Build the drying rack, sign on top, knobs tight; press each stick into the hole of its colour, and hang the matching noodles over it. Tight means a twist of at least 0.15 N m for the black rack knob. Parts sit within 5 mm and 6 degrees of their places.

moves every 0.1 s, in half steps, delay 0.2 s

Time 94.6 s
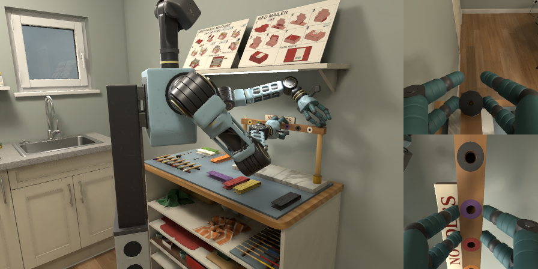C512 R594556560570499571501600501020t519482631i519519631m481519631r481482631e536559447 L628545528553565445428500431025t519522630i519481630m481478630r481523631e524525566

L496500497499372498500t500504500r500506500
L502496495498362496500i500497500m500497500r500503500
L503494496500366496500t500497499i500505499m500505499r500495499
L501492497500380496500t500491498i500513497m500513497r500486497
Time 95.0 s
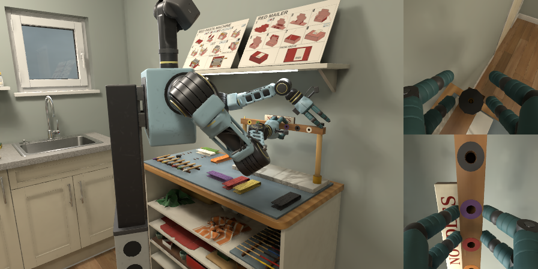C512 R594556560570499571501600501020t519482631i519519631m481519631r481482631e536559447 L627546530575566493490500400042t519530631i519471631m481471631r481529631e521529568

L497494499501410497500t500490500i500511500m500511500r500490500
Lt500493499i500510498m500510498r500490498
Lt500485495i500523490m500524490r500476490
Lt500476488i500536477m500539476r500461477
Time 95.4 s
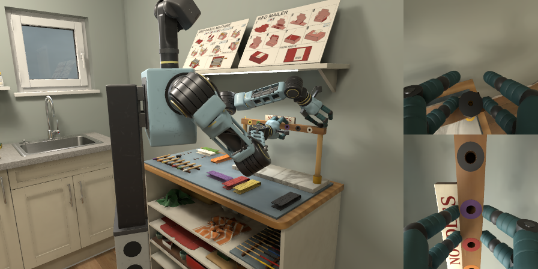C512 R594556560570499571501600501020t519482631i519519631m481519631r481482631e536559447 L628545531568565535546500411023t519521630i519482630m481478631r481521631e528527553

L498498501500508500500t500477488i500534477m500542473r500459474
L497498499500524500500t500488494i500518489m500538477r500462477e493504530
L499498498500550500500t500495497i500508495m500532483r500469483
L497500499500582500500t500501501i500499501m500523490r500477490
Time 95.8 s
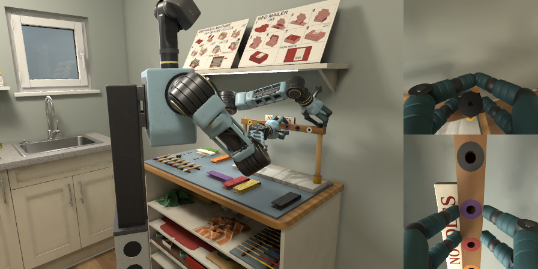C512 R594556560570499571501600501020t519482631i519519631m481519631r481482631e536559447 L628545531569565533543500410000t519509625i519500622m481480630r481519630e527527554

L496500500501608502500t500507503i500491504m500514495r500487495e457516595
L496500502501624502500t500513505i500482507m500504499r500496499
L498500501498630501500t500514504i500480507m500499500r500501500
L501500502497626499500t500502500i500496501m500512496r500489496
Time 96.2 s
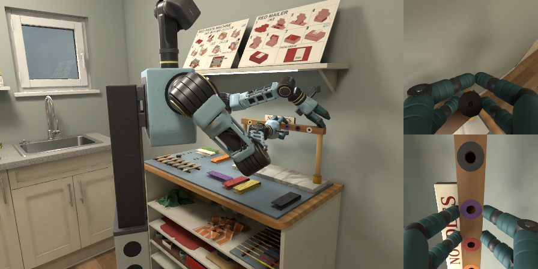C512 R594556560570499571501600500020t519482631i519519631m481519631r481482631e536559447 L627545529575566492488501401007t519515628i519493626m481479630r481520630e521529568

L502496499496612497500t500486494i500517491m500527488r500474488
L501496497496592496500t500474487i500535477m500540475r500459475
Rm500455469r500546459 L497496495496548497500t500481490i500527482m500536479r500463479
L496496496497490499500t500501500i500501499m500519491r500479491
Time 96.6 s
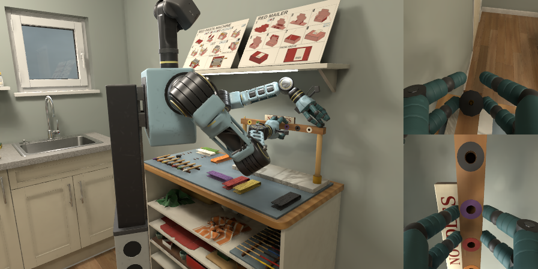C512 R594556560570499571501600501020t519482631i519519631m481519631r481482631e536559447 L628545529552566446428500431000t519509625i519498622m481481630r481521630e524525566

L496496500500442500500t500516506i500478509m500498500r500501500
L494498501500404500500t500521507i500470510m500490501r500509501
L493500499500380500500t500518505m500489501r500510501
L496500496499366498500m500490501r500510501
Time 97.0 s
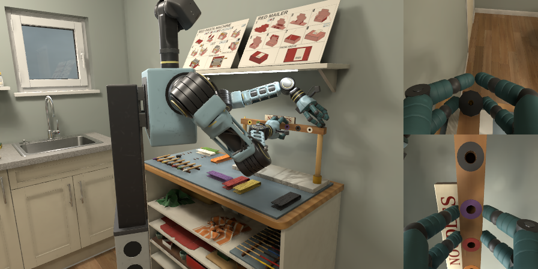C512 R594556560570499571501600501020t519482631i519519631m481519631r481482630e536559447 L628545529563566458444500417019t519521629i519486627m481478630r481523630e521528570

L502496495500362496500i500494501m500496501r500504501e535488431
L504494498500372496500
L502494499500392496500t500499500m500501500r500499500
L496496502501430497500t500499500
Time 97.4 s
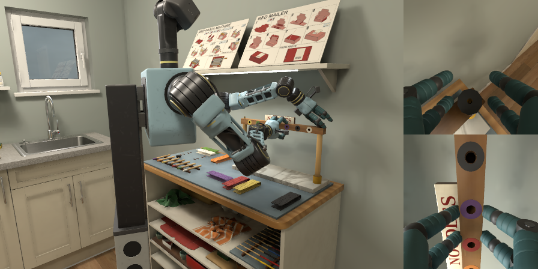C512 R594556560570499571501600501020t519482631i519519631m481519631r481482630e536559447 L628545530574565515519500402044t519530631i519470631m481470631r481530631e524527562

L494498501502464499500i500501500
L495500503r500499500
hold
hold
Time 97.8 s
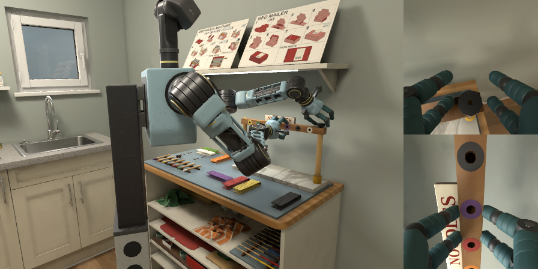C512 R594556560570499571501600501020t519482631i519519631m481519631r481482630e536559447 L627545531567564537549500413043t519530631i519471631m481471631r481530631e528525552

hold
L500500500t500488500i500511500m500512500r500488500
Lt500492498i500512497m500512497r500487497
Lt500496500i500504500m500504500r500496500
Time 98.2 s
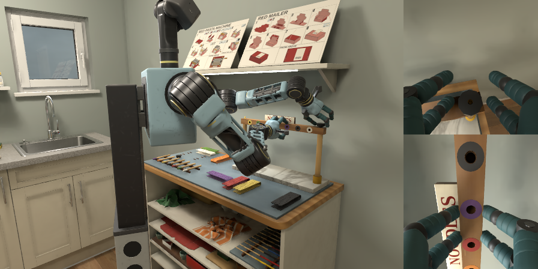C512 R594556560570499571501600501020t519482631i519519631m481519631r481482630e536559447 L628545531567564537549500413039t519528631i519472631m481472631r481528631e528525552

L498498501500504500500t500495500i500504500m500499500r500500499
L498498501500518500500t500497501r500501501
L498500501500536500500t500496500i500503501e485510550
L499502503500568500500t500491497i500514495m500517495r500483495
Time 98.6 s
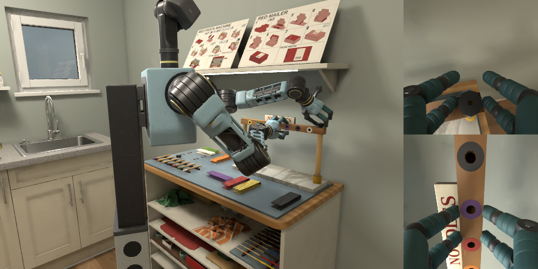C512 R594556560570499571501600501020t519482631i519519631m481519631r481482630e536559447 L628545531568564535546500411023t519519631i519480631m481476631r481523631e528525553

L498502501500596500500t500480491i500530485m500533485r500466484
L498500501498618501500t500475487i500536478m500540478r500460477
L496500502498628501500t500486493i500521487m500533483r500466482
L498498501497628499500t500511504i500485506m500502501r500497500
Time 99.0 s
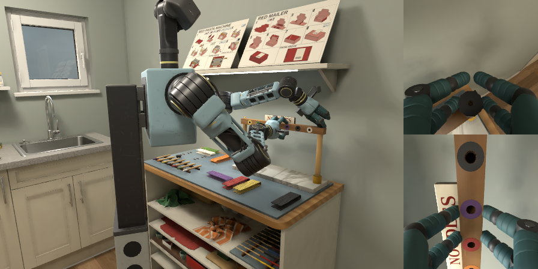C512 R594556560570499571501600501020t519482631i519519631m481519631r481482630e536559447 L628545530576565499497501400000t519507626i519497625m481480630r481520631e522528568

L500498500498622496500t500512505m500503502
L502496499496602497500i500485506r500496500
L500498496496574497500t500512502i500484503m500498501r500502500
L497498495497518499500t500513500i500485501m500491499r500507499
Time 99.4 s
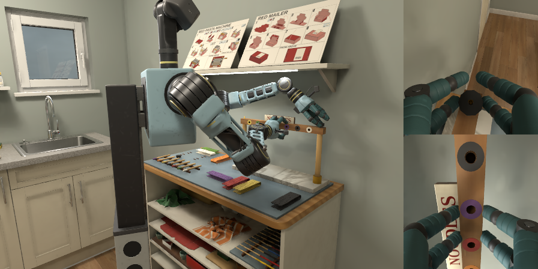C512 R594556560570499571501600501020t519482631i519519631m481519631r481482630e536559447 L627545529556566449432500427016t519517631i519485630m481479632r481522632e523525568

L496498497499466498500t500510500m500490499r500508499e478518537
L496502500502422499500m500492499e463540556
L493502499502394499500t500501500i500498500m500497499r500503500e471536537
L496500497499376498500
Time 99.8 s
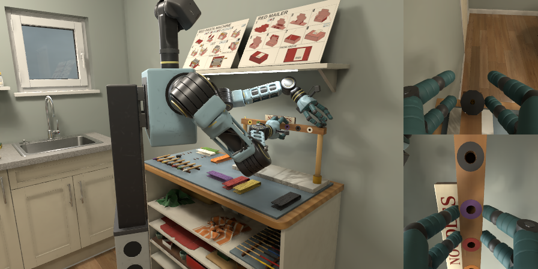C512 R594556560570499571501600501020t519482631i519519631m481519631r481482630e536559447 L628545529559566453438500422041t519529631i519471631m481471632r481529631e522526570

L500494496498364496500
L503494496500366496500t500498500i500503500m500503500r500497500
L502492499500378496500t500492498i500512497m500513497r500487497
L500494500501406497500t500491500i500509500m500509500r500491500
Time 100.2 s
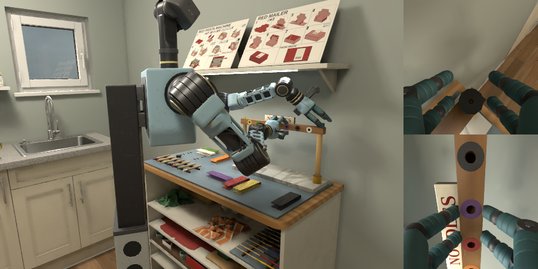C512 R594556560570499571501600501020t519482631i519519631m481519631r481482630e536559447 L628546530575566507509500400041t519529631i519471631m481471631r481529631e523529565

L496496500501446497500t500494499i500509498m500509498r500491498
Lt500485495i500522492m500523492r500477491
Lt500476488i500536479m500538478r500462478
L497498504501506502500t500473485i500537474m500543471r500457471
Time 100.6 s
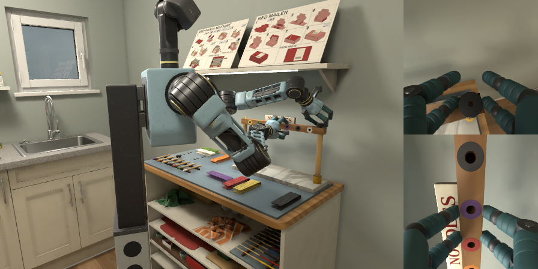C512 R594556560570499571501600501020t519482631i519519631m481519631r481482630e536559447 L628545531567564536548499412019t519519630i519484629m481479630r481521630e528526552

L498498501501522502500t500485492i500521486m500540475r500460475e492502529
L499498498501548502500t500492497i500512494m500534481r500466481
L497500499500580500500t500498500i500503499m500526488r500474488
L496500500500606500500t500504502i500495502m500517493r500482493e457518597
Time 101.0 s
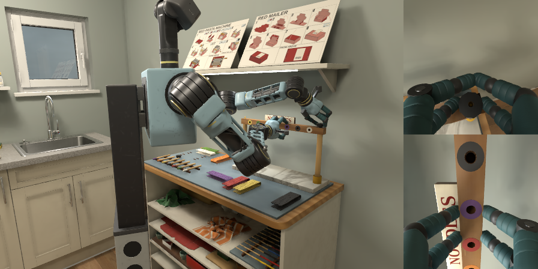C512 R594556560570499571501600501020t519482631i519519631m481519631r481482630e536559447 L628545531571565529537500407000t519509625i519499622m481480630r481520630e527527556

L496500502500624500500t500510503i500486505m500508497r500492497
L496500502498630501500t500515504i500479507m500499500r500501500
L501500502498628501500t500505502i500492503m500510497r500490497
L503498501496614497500t500490496i500513494m500525490r500475490
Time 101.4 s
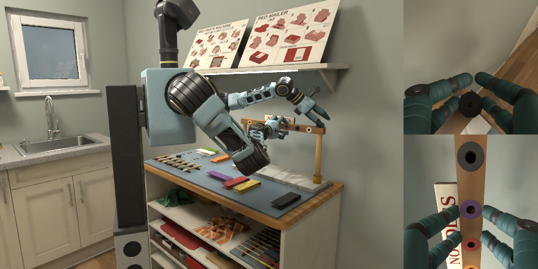C512 R593556560570499571501600500020t519482631i519519631m481519631r481482630e536559447 L627545529572566478471501404013t519517629i519488627m481479630r481521630e520529570

L501496497496594496500t500476488i500533479m500539477r500461477
L497494495496552496500t500480490i500529482m500536479r500463479
L496496496499496498500t500499499i500504497m500521490r500477490
L496496500502446499500t500515505i500481507m500500499r500499499
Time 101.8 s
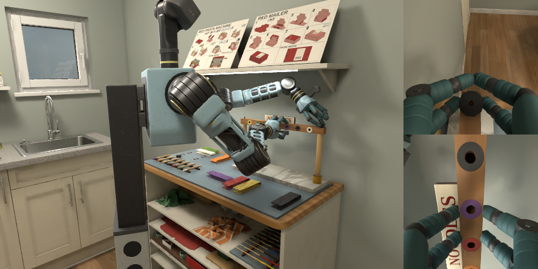C512 R594556560570499571501600501020t519482631i519519631m481519631r481482630e536559447 L628545529549565441423500436000t519508625i519499622m481481630r481520630e525523564

L494498501503408501500t500522506i500471509m500491501r500509501e465542546
L493498499500384500500m500490501r500510501
L496498497499366498500m500490501r500510501
L503496496498360496500t500503501m500495501r500504501
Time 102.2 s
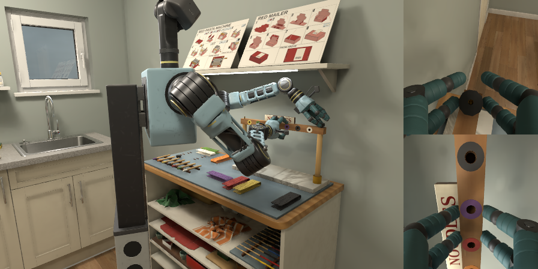C512 R594556560570499571501600500020t519482631i519519631m481519631r481482630e536559447 L627546530568566470459501409034t519527630i519477629m481475630r481526631e520529571

L503494496499370494500i500498500m500499500
L502494499500388496500m500501500r500499500
L497496499501426497500t500499500i500501501
L496498500502462499500
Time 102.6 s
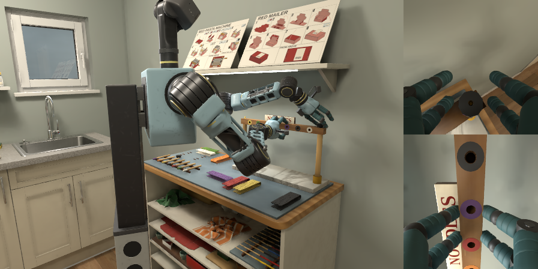C512 R594556560570499571501600501020t519482631i519519631m481519631r481482630e536559447 L628545531572565525534500406044t519530631i519470630m481470631r481530631e526528557

hold
hold
L496500502
hold
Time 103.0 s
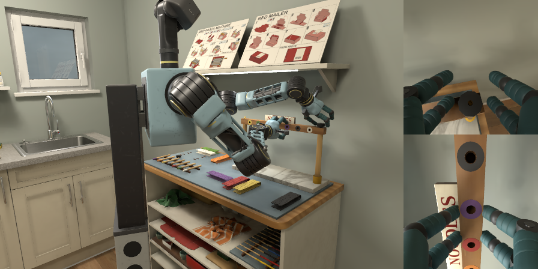C512 R594556560570499571501600501020t519482631i519519631m481519631r481482630e536559447 L628545531567564537549500413042t519529631i519471631m481471631r481529631e528526551

hold
hold
Lt500495500i500505500m500504500r500495500
Lt500493500i500506499m500506500r500494500
L500502500t500491498i500515496m500514497r500486497
